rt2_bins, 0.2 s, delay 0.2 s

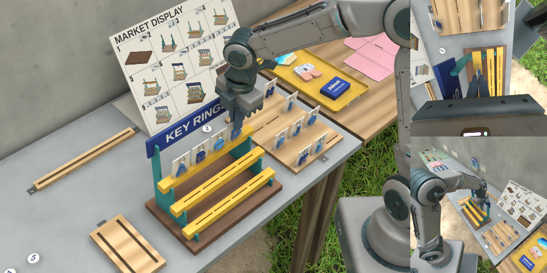R 411 -257 997, 2 -4 -100, -64 77 -4, 3. Base. Camera 516 672 1895, -2 -70 -71, -100 3 0

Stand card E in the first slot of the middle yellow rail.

0 128 128 131 128 128 128 213 128 128 128
